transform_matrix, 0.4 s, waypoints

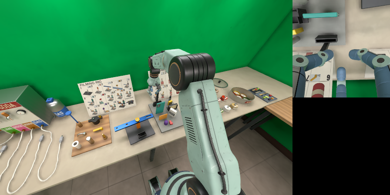R 576 -53 992, -1 1 -100, 53 85 0, 33, tips 0 -25 147, 21 12 147, -22 13 147. Base. Head -19 46. Camera 49 184 1520, 66 -23 -72, -32 -95 0
matrix: -0.849 0.528 -0.013 0.576 0.528 0.849 0.006 -0.053 0.014 -0.002 -1.000 0.992; gripper: 0.033; thumb: 0.000 -0.025 0.147; index: 0.021 0.012 0.147; middle: -0.022 0.013 0.147
base: 0.000 0.000 0.000
head: -0.329 0.798

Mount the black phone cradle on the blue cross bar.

matrix: -1.000 0.016 -0.008 0.594 0.016 1.000 0.000 -0.110 0.008 -0.001 -1.000 1.006; gripper: 0.034; index: 0.022 0.012 0.147
